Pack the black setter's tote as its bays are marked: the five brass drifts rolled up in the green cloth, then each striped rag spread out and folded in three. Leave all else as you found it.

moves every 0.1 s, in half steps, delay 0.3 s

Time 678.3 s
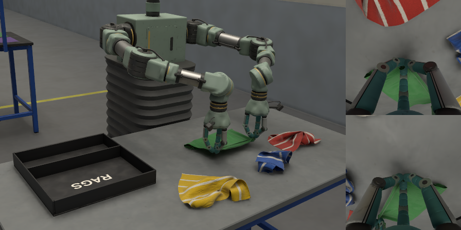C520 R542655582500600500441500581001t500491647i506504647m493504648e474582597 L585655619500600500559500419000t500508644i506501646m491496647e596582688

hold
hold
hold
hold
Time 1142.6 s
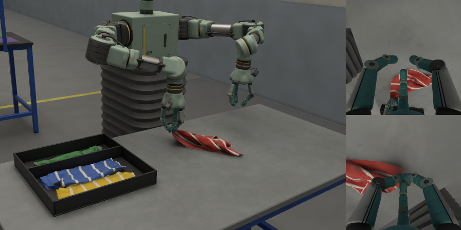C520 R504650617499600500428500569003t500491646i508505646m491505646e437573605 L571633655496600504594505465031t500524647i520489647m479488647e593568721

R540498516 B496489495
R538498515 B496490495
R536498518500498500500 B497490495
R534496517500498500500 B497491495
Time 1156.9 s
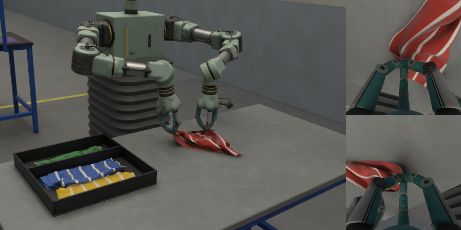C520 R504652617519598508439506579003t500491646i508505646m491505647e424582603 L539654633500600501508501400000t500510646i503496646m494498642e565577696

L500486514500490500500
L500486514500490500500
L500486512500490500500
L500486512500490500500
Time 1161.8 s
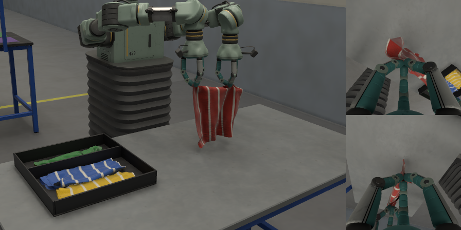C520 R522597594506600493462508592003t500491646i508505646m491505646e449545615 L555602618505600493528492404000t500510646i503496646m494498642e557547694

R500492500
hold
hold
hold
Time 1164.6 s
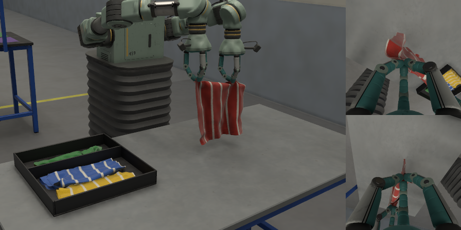C520 R524592592507599491464510593003t500491646i508505646m491505646e452542617 L557598616506599491528490404000t500510646i503496646m494498642e554545692

hold
hold
hold
hold
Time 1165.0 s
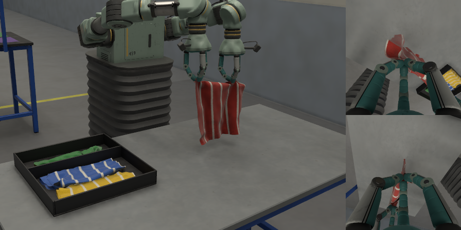C520 R524592592507599491464510593003t500491646i508505646m491505646e452542617 L557598616506599491528490404000t500510646i503496646m494498642e554545692

hold
hold
hold
hold
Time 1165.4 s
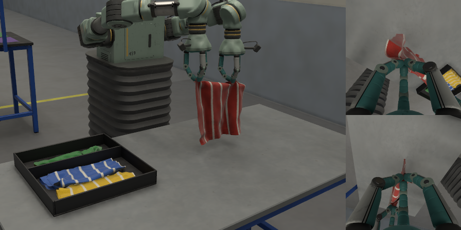C520 R524592592507599491464510593003t500491646i508505646m491505646e452542617 L557598616506599491528490404000t500510646i503496646m494498642e554545692

hold
hold
hold
hold
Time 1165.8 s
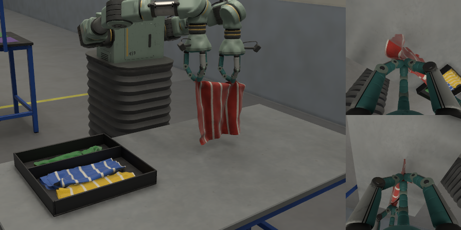C520 R524592592507599491464510593003t500491646i508505646m491505646e452542617 L557598616506599491528490404000t500510646i503496646m494498642e554545692

R498498503500502500500 L499498504
L501500506
R499498502500504500500 L503500507500498500500
R499500502500504500500 L506500506
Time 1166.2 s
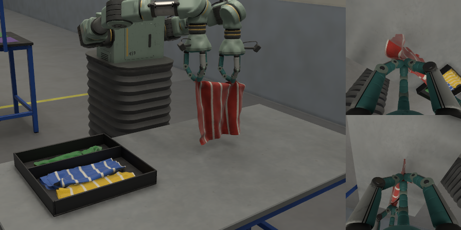C520 R524592592507599491464510593003t500491646i508505646m491505646e452542617 L557598616506599491528490404000t500510646i503496646m494498642e554545692

R499500502500506500500 L507500507
R497500501500508500500 L507500507500498500500
R498500499500508500500 L509500508500496500500
R498500499500508500500 L509500508
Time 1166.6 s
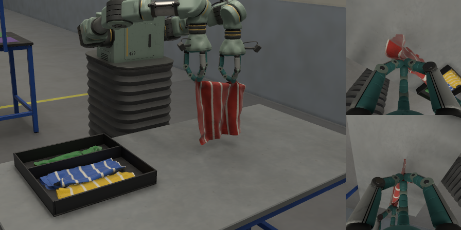C520 R524592591507599491465510593003t500491646i508505646m491505646e452542618 L558598616506599491528490405000t500510646i503496646m494498642e555545692

R498498499500508500500 L507500507
L506500509500498500500
R499498502500506500500
L501498506498498499500
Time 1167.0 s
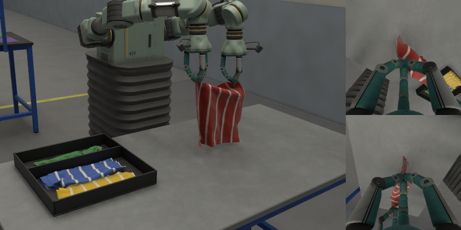C520 R524592591506599491469510595003t500491646i508505646m491505646e453543618 L559599617506599492530490405000t500510646i503496646m494498642e556545693

hold
hold
hold
hold
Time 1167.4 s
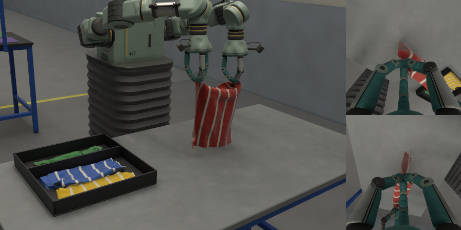C520 R524593591506599491472510596003t500491646i508505646m491505646e453543618 L560599617506599492531490405000t500510646i503496646m494498642e556546694

hold
hold
L499498504
hold
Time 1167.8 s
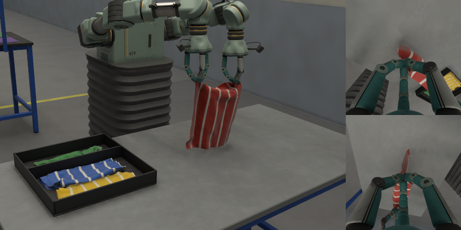C520 R524593591506599491473510596003t500491646i508505646m491505646e453543618 L560599617506599491531490406000t500510646i503496646m494498642e556546694

hold
hold
hold
hold
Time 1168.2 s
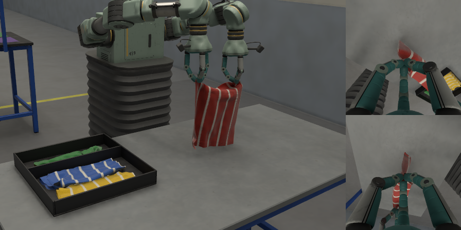C520 R524593591506599491473510596003t500491646i508505646m491505646e453543618 L561599617506599491531490406000t500510646i503496646m494498642e557546694

hold
hold
hold
hold
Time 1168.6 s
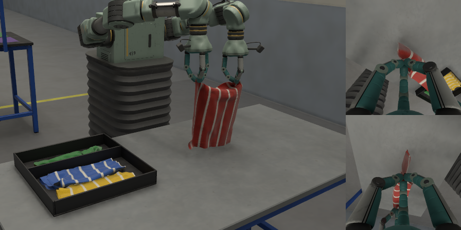C520 R524593591506599491473510596003t500491646i508505646m491505646e453543618 L561599617506599491531490406000t500510646i503496646m494498642e557546694

hold
hold
hold
hold
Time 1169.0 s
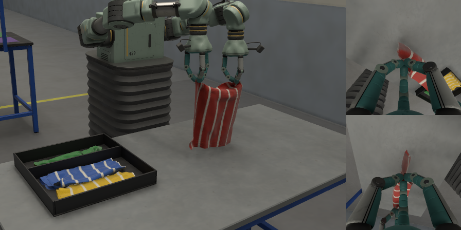C520 R524593591506599491473510596003t500491646i508505646m491505646e453543618 L561599618506599491531490406000t500510646i503496646m494498642e557546694

hold
hold
hold
hold
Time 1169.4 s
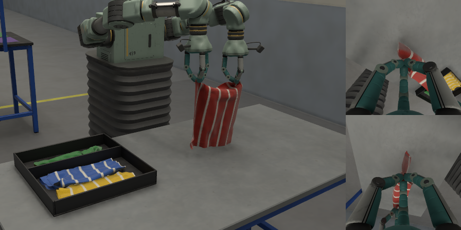C520 R524593591506599491473510596003t500491646i508505646m491505646e453543618 L561599617506599491531490406000t500510646i503496646m494498642e557546694

hold
hold
L498496503
L498494503
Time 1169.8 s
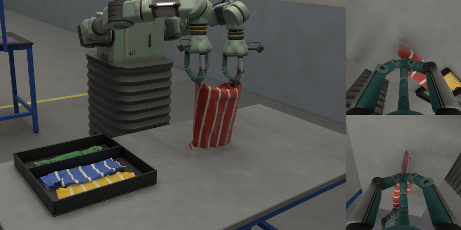C520 R524593591506599491473510596003t500491646i508505646m491505646e453543618 L561599617506599491531490406000t500510646i503496646m494498642e557546694

R496496502 L499492504
L499490504500498500500
R496496502501502498500 L501488506
L501486506500496500500
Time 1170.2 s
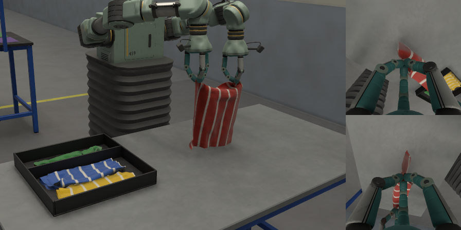C520 R524593591506599491473510596003t500491646i508505646m491505646e453543618 L561599617506599491531490406000t500510646i503496646m494498642e557546694

R496496502 L500484507
L500484507500496500500
R496496502500502500500 L500484507
L503482507
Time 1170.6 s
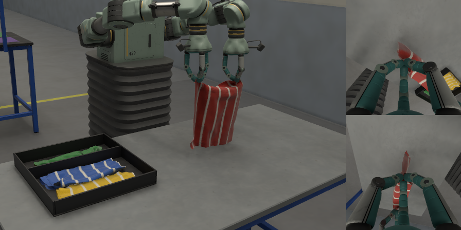C520 R524592590506599492473510596003t500491646i508505646m491505646e453543618 L561597618506599491533490406000t500510646i503496646m494498642e556544694

R496496502 L503482507500498500500
R495496504 L503482507500496500500
L501484506
R496496502500502500500 L501484506500496500500
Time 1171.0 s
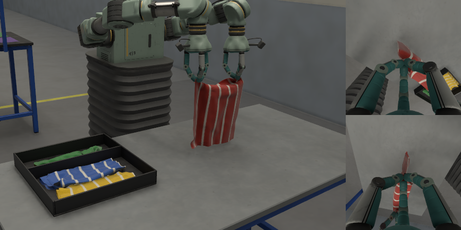C520 R524592590506599492474510596003t500491646i508505646m491505646e453543618 L561595618506599492534490406000t500510646i503496646m494498642e556543694

R496496502 L501484506
L501484506
R496496502 L501486506499498502500
L501486506
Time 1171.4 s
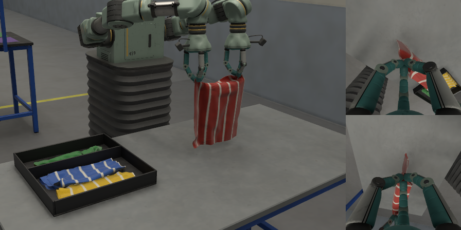C520 R523592590506599492474510596003t500491646i508505646m491505646e453542618 L562593619507599492536490407000t500510646i503496646m494498642e555542694

R496496502500502500500 L498490506500498500500
L498492506500498500500
hold
hold
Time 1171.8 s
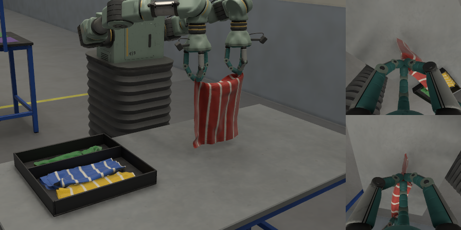C520 R523592590506599492475509596003t500491646i508505646m491505646e453542618 L563591619506599492537490408000t500510646i503496646m494498642e555541694

hold
hold
hold
hold
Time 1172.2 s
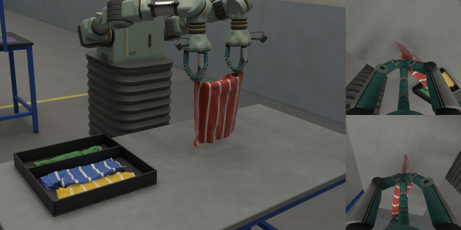C520 R523591590506600492476509597003t500491646i508505646m491505646e453542618 L563590619506599492537490408000t500510646i503496646m494498642e555541695

hold
hold
hold
hold
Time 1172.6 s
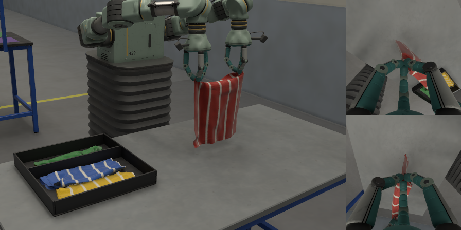C520 R523591590506599492476509597003t500491646i508505646m491505646e453542618 L563590619506599492538490408000t500510646i503496646m494498642e555541695

hold
hold
hold
hold
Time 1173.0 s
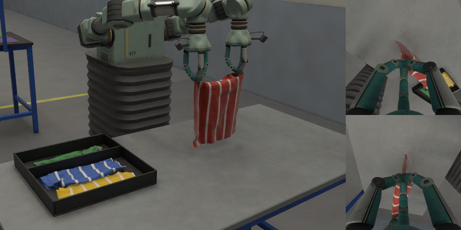C520 R523591590506599492476509597003t500491646i508505646m491505646e453542618 L563590619506599492538490408000t500510646i503496646m494498642e555541695

hold
hold
hold
R495498508 L495496508500498500500
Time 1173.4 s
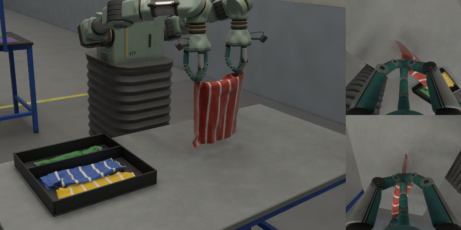C520 R523591590506600492476509597003t500491646i508505646m491505646e453542618 L563590619506599492538490408000t500510646i503496646m494498642e555541695

R491498513 L491496513502496501500
R482496524502500501500 L484496525502492501500
R475496534505502503500 L475496534502486501500
R465496546507502504500 L467496548503482502500
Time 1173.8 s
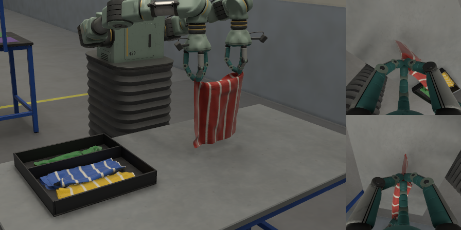C520 R523592591506600492476509597003t500491646i508505646m491505646e452542617 L562590620506600492538490408000t500510646i503496646m494498642e555540695

R461494553508504505500 L462496554503478502500
R457494558508504505500 L459496559505478503500
R457494558508504505500 L456494560505476503500
R456496560508502505500 L456494560505476503500
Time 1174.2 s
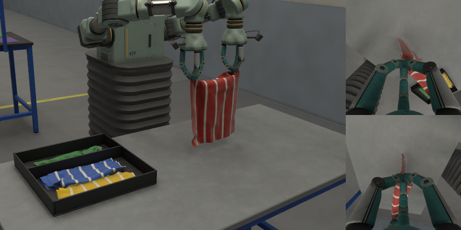C520 R519591596504600494476507597003t500491646i508505646m491505646e449541616 L559590625506600494545492411000t500510646i503496646m494498642e558539698

R456496560508502505500 L456496560505476503500
R455496559509502508500 L456496560504476505500
R456496557509504508500 L456494560504476505500
R457496558507504507500 L458494561505476503500
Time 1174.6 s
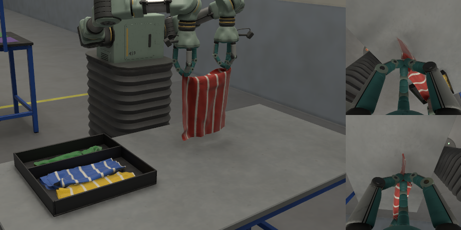C520 R512591605501600499478502598003t500491646i508505646m491505646e442540614 L552589634505600497556494418000t500510646i503496646m494498642e562537705

R457494558508504505500 L459494559505478503500e517506521
R457494558508502505500 L457494558505478503500
R456496557508502505500 L457496558505478503500
R457496558510502507500 L457496558505476503500
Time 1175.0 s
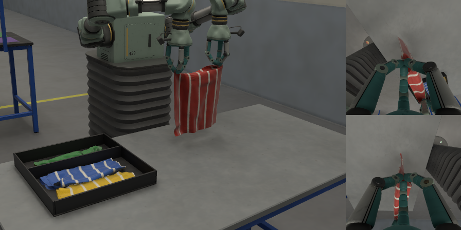C520 R505591614497600503480497598003t500491646i508504646m491505646e437539612 L545589643503600499567497426000t500510646i503496646m494498642e566536710

R458496557509504508500 L458496557505476503500
R458496557507504507500 L458496557505478503500
R460496555507504507500 L461494556505478503500
R460496555508502505500 L461494556504478505500
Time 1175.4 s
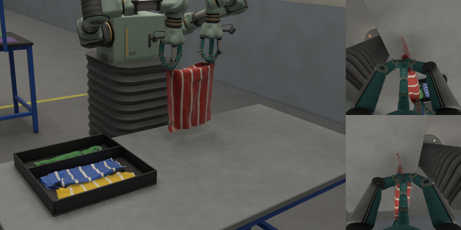C520 R498590623495600508481491598003t500491646i508504646m491505646e432539611 L538588652501600502576500435000t500510646i503496646m495498642e569537714

R461496553508502505500 L460496555504478505500
R461496553508502505500 L461496553505478503500
R462496551508502505500 L461496553505480503500
R462496551507502507500 L463496553503480502500
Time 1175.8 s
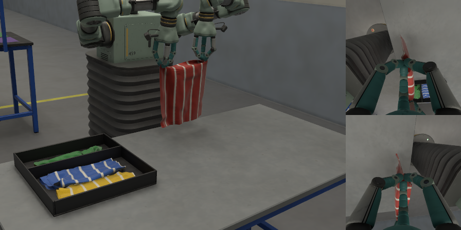C520 R492590632491599512484486598003t500491646i508504646m491505646e429539610 L532588661499600504584503445000t500510646i504496646m495498642e571537717

R462496551507502507500 L463496553503480502500
R463498550507504507500 L465498551505480503500
R464498548508504505500 L465498551507480504500
R465502546512504508500 L465500546507482504500
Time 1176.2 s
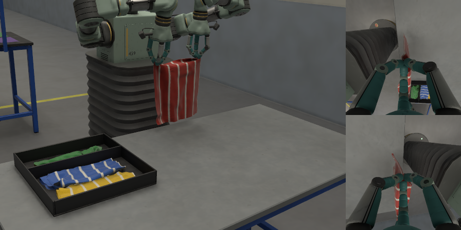C520 R486590640488598516485482597003t500491646i508504646m491505646e427541609 L526588670497600506589506456000t500510646i504496646m495498642e572538719

R468504546512502510500 L466502545509484504500
R469506544512502510500 L468504541509486504500
R471506541512502510500 L470506543511486505500
R472506539512502510500 L471506541509486504500
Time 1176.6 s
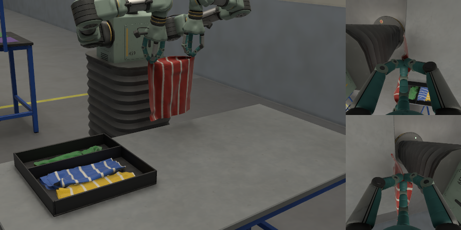C520 R480590648485596522488477596003t500491646i508504646m491505646e425542608 L520588677494599508594509466000t500510646i504496646m495498642e574540720

R472506539512502510500 L472506539509486504500
R474510536512504510500 L474510536509486504500
R477518532511502509500 L477518532509488504500
R483526522 L482526524
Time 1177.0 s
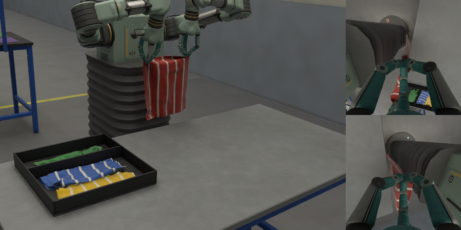C520 R475591655480594528491469595003t500491646i508504646m491505646e425545607 L515589684491599513596512474000t500510646i504496646m495498642e574542720

R489534514 L487534516503496502500
R495538508502502501500 L493538507
R497540505 L497540505
R498540503 L498540503
